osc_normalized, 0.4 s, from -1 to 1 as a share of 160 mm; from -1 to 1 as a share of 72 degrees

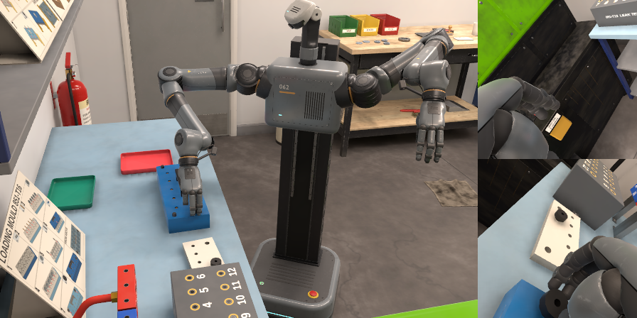R 560 -254 78, 0 -2 -100, 90 43 0, 32, tips 16 22 124, 26 71 125, 6 70 124, -13 41 60. L 424 404 331, -1 0 -100, -100 -7 1, 96, tips 17 13 122, 29 -106 123, 6 -107 125, -18 -107 121. Base. Camera 1756 255 928, -85 -26 -46, -29 96 1

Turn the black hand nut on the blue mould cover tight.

[0.003, -0.006, -0.001, -0.002, 0.003, 0.422, 0.33, 0.007, -0.003, 0.000, 0.000, 0.000, 0.000, 0.000, 0.000, 0.000, 0.001, -0.006, 0.025, 0.000, 0.000, 0.000, 0.000, 0.000, 0.000, -1.00, 0.000, 0.000, 0.000, 0.000, 0.000, 0.000, 0.000, 0.000, 0.000, 0.000, 0.000, 0.000, 0.000, 0.000, 0.000]
